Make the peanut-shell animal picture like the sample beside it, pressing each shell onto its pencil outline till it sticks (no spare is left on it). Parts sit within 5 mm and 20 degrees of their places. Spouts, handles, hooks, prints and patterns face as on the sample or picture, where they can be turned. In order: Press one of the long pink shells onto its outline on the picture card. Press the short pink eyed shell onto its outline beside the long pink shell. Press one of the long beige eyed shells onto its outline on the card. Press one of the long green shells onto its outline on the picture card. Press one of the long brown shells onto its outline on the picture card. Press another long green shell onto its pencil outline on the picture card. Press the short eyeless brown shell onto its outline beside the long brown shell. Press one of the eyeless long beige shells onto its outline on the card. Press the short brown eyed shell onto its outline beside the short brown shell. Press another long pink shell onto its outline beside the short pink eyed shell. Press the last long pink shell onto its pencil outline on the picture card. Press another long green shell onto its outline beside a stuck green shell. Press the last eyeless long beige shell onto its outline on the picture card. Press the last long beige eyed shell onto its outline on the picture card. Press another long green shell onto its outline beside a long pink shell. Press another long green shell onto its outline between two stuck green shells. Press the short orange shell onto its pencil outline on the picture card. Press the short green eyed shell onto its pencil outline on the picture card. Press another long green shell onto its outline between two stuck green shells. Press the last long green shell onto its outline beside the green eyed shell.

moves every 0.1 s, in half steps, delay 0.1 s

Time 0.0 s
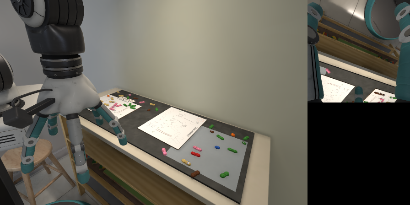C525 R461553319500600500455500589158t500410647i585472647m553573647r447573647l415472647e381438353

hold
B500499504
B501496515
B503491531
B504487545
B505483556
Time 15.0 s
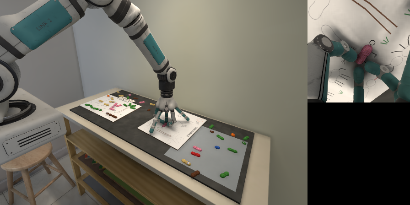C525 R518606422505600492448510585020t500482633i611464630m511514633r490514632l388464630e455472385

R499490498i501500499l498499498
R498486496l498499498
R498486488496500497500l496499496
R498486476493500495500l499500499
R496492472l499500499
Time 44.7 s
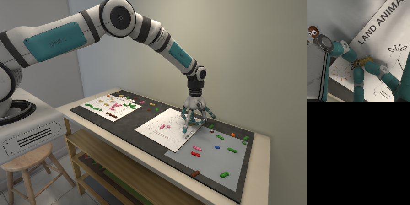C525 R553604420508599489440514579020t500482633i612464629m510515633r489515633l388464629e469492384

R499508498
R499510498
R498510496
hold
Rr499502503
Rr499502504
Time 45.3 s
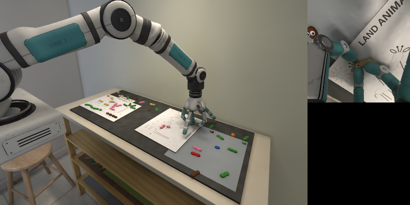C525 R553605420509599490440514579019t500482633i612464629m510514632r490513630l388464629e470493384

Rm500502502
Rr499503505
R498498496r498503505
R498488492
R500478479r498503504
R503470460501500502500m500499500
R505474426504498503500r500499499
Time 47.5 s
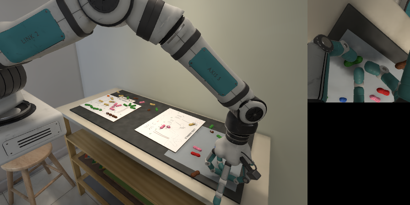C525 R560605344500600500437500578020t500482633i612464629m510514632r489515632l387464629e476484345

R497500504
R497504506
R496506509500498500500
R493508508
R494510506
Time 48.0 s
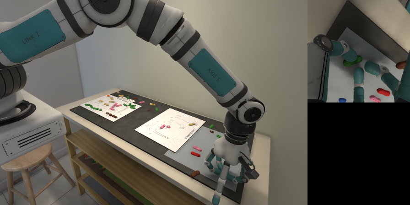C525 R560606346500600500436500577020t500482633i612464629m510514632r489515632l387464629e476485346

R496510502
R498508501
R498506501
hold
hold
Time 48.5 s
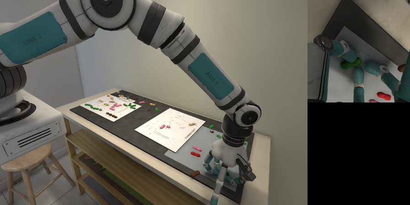C525 R559609347500600500436500577020t500482633i612464629m510514632r489515632l387464629e477486346

hold
Rt500504500m498497500r502497500
Rt500505500m497496500r503496500
Rt500505500
Rt500501499m499499499r501499499
Rt500502499i497501503m499499499r501498499l504501503
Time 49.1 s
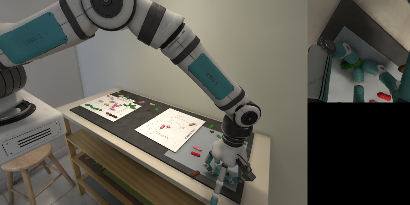C525 R559609347500600500436500577012t500486633i612464629m508511632r492512633l387464629e477486346

Ri495502505m499499499l506502505
Ri494502505
Ri496501503l504501503
Rl504501503
Ri497501502
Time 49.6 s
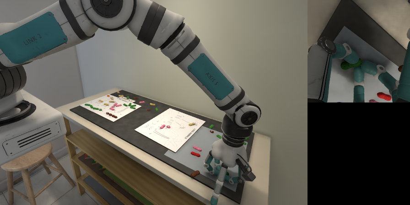C525 R559609347500600500436500577011t500486633i606465635m507510631r492512633l393465634e477486346

hold
R497494499
R497486499
R491472505500498500500
R480458513499492498500
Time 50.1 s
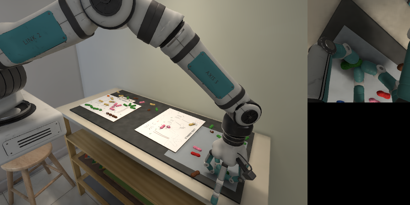C525 R559606347500600500436500577011t500486633i604466636m507510631r492512633l395466636e476484346

R460456531499484498500
R434466550496474497500
R415480565496468497500
R407490571498464496500
R407496571498464496500
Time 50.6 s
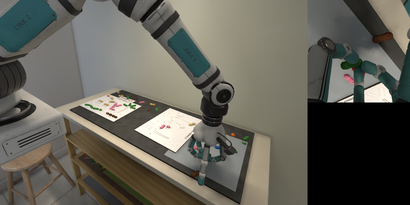C525 R542599361503600498419504559011t500486633i604466636m507510631r492512633l396466636e464469353

R407500571497464495500
R408502569497464495500
R409508568498466496500
R424514557499472498500
R448520538501480497500
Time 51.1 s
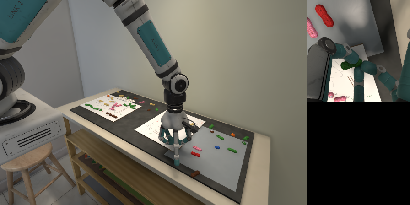C525 R518601380508600497405509531011t500486633i604466636m507510631r492512633l396466636e453459362

R474516519502488499500
R489508506
R497500499500500500500
hold
hold
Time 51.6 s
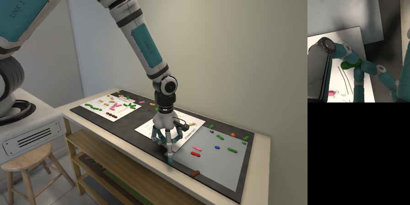C525 R515604382509600497404510526011t500486633i604466636m507510631r492512633l396466636e452459364

hold
hold
hold
R499500498
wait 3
R497504499
R495510498500502500500
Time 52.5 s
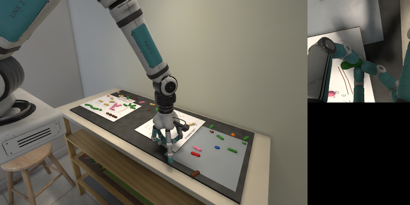C525 R515604382509600497404510526011t500486633i604466636m507510631r492512633l396466636e452460364

R493512499
R495510498
Rr501497498l501500501
R499502498
hold
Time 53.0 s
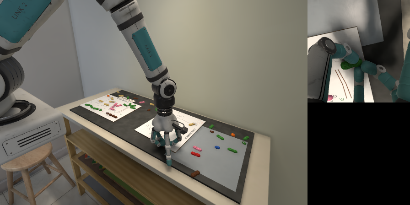C525 R514607382509600497404510526011t500486633i604466636m507510631r491512633l396466636e453461365

R499500498
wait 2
Rt500501500r501499499
Rt500500499r500499500
Rt500499500m500501500r500501500
Rm501501500r499501500
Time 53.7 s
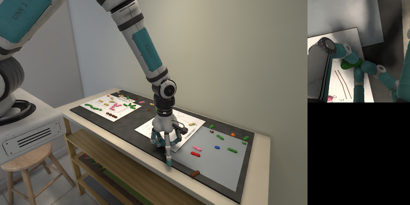C525 R514607382509600497404510527011t500486633i604466636m507510631r491512633l396466637e454461365

Rt500498500i501500500m501502500r499502500l499500500
Rt500496500i505498497m503504501r498503500l495499496
Ri506498495r498502500l494498495
Ri506498495
Rl497499497
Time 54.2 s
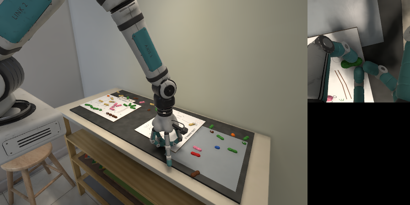C525 R514607382509600497404510526019t500482633i608465634m509513632r490515633l394465635e454461365

Ri505498495
R497496499
R497494499i503499497
R499492498m501500500
R499490498i503499498l495499496
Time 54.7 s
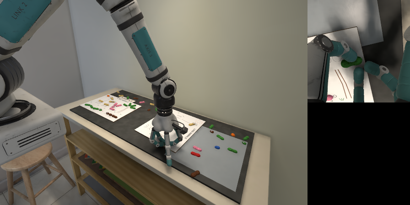C525 R514606382509600497404510526020t500482633i610464632m510514632r489515633l395466636e453460364

R505486502499500498500i503499497
R515486506499500494500
R523490508498500492500i501500499l496499497
R523496508l496499496
R516498505l497499497
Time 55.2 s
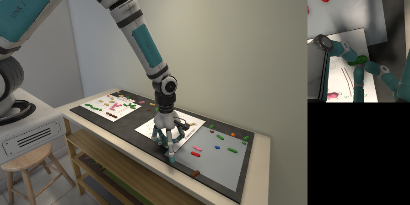C525 R518604383513599496404513526020t500482633i613463629m511514632r489515633l390465632e453460365

R505500502
hold
hold
hold
R499500498
R501504497
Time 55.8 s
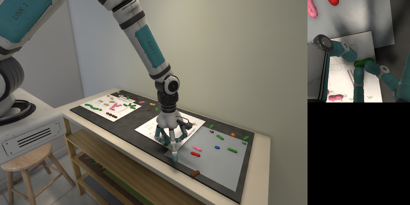C525 R520604384513599496405514526020t500482633i612464629m511514632r489515633l388464630e453461365

R501508497
R500508500
R497508499
R499508498m500501501
R499508498r500500501
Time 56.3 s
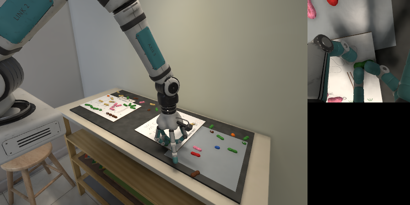C525 R520606384513599496404513526019t500482633i612464629m511513631r489514632l388464630e454462366

Rm500502502
Rm500502503r500501502
Rm500503503
R499506498
R499496498m500503504
R500486496500502500500m501503504
R505476484500506500500m501503503
R512470468501512502500m501500500
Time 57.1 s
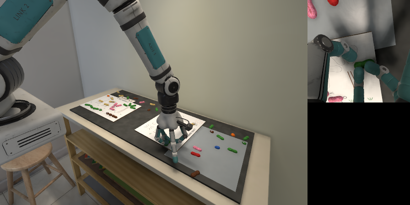C525 R520604383512599496405513527021t500482633i612464629m510516634r490515633l388464630e453460364

R524474439503524505500m500499498r500500499
R533482414504534507500m500498498
R538492399505538509500
R541498396505540509500
R540506398505538509500
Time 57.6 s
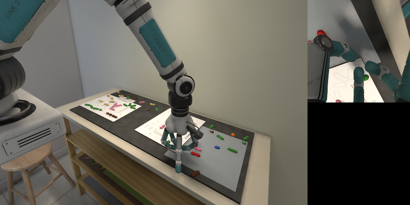C525 R528599363506600497415506552020t500482633i612464629m511515633r490515632l388464630e458462353

R538514406504536507500
R527522428503528505500
R514524456502518504500
R506514481
hold
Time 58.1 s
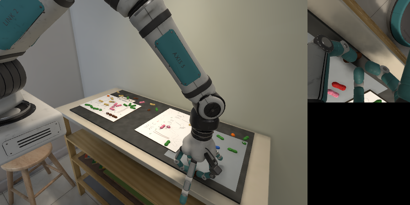C525 R535604344499600500431499572020t500482633i612464629m511515633r490515632l388464630e465469345

hold
hold
hold
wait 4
R496502505
R495506507
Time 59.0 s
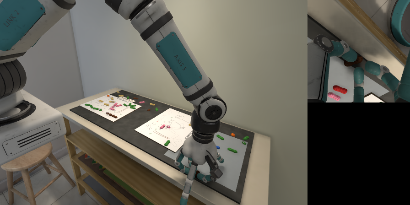C525 R535605344500600500431500572020t500482633i612464629m511515633r490515632l388464630e465469345

R493508508
R493508508
R494508506
R496510502
R497510499
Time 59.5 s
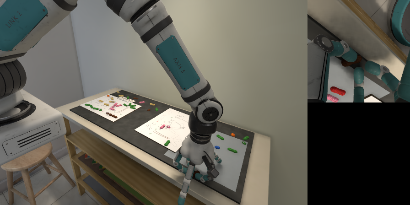C525 R534607346500600500431500572020t500482633i612464629m511515633r490515632l388464630e466470346

R497506499
R497502499
hold
hold
Rt500502500m499498500r501499500
Rt500505500m497496500r503496500
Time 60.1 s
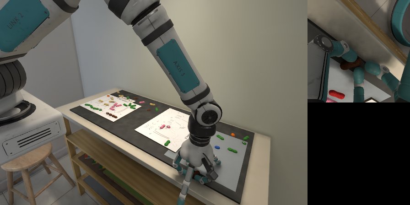C525 R534609346500600500431500572020t500482633i612464629m511514633r490515632l388464630e466470346

hold
Rt500501500m499499500r500499500
Rt500502499i498501502m498498499r501499499l502500502
Ri495501504l505501504
Ri494502505r501498499
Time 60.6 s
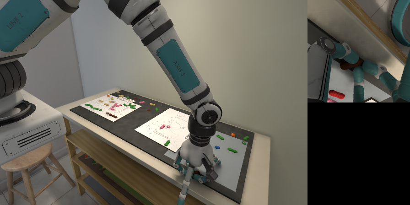C525 R534609346500600500431500572012t500486633i611464631m508511632r492512632l389464631e466470346

Ri494502505
Rl504501503
Ri497501503
Rl504502503
hold
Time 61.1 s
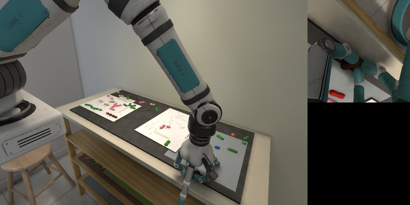C525 R534609346500600500431500572011t500486633i605466636m507510632r492512633l393465634e466470346

R497490499i501500499
R496480502i503499498
R489466513500498500500
R475456530499494498500i500500499l501500501
R453460555498490496500
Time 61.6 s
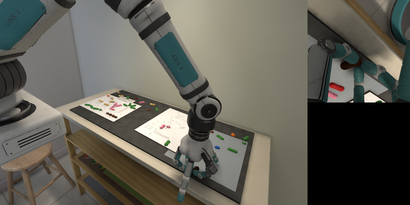C525 R532603349500600500429501571011t500486633i607465635m507510632r492512633l396467636e462466347

R434472579498486496500
R426486593496482497500i498500501
R421494598496482497500
R421498598499482498500
R421498598499482498500
